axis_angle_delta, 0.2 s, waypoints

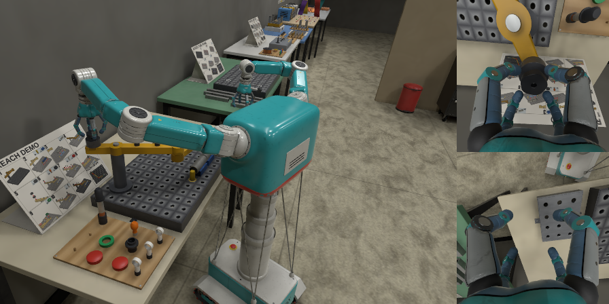R 395 -315 180, 0 1 -100, 54 84 1, 80, tips 0 -47 123, 47 0 123, 0 47 123, -47 0 123. L 493 530 260, 1 1 -100, -94 33 -1, 51, tips 0 32 123, 32 0 123, 0 -32 123, -33 0 123. Base. Camera -593 1094 868, 52 -69 -50, -77 -63 7

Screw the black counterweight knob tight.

right gripper: 8.0; index: 0.1 0.0 0.0; middle: 0.0 0.0 0.0; ring: 0.0 0.0 0.0
left position: 0.0 0.0 0.0; gripper: 4.0; thumb: 0.0 -0.6 0.0; index: -0.5 0.0 0.0; middle: 0.0 0.6 0.0; ring: 0.4 0.0 0.0
